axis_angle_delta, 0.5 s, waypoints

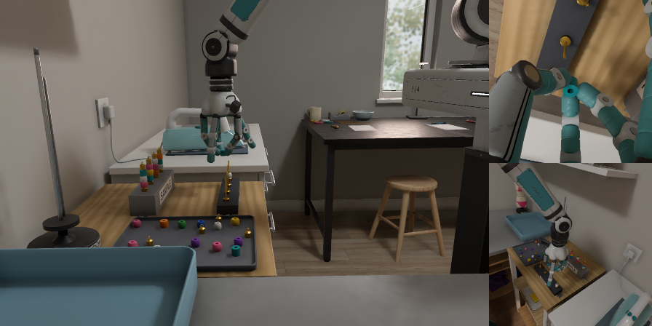R 554 -260 117, 1 1 -100, 76 -65 0, 10, tips 0 -13 146, 90 -29 145, 8 11 146, -8 11 146, -95 -31 143. Base. Camera 632 669 313, -14 -96 -24, -99 15 -2

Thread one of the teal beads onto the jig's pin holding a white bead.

position: -1.8 -4.2 0.0; rotation: -0.09 0.09 -0.99 4.1; gripper: 0.0; thumb: 0.0 0.7 -0.3; index: -0.1 0.0 0.0; middle: -0.4 -0.5 -0.4; ring: 0.4 -0.4 -0.3; little: -0.5 -0.2 -0.4
base: 0.0 0.0 0.0
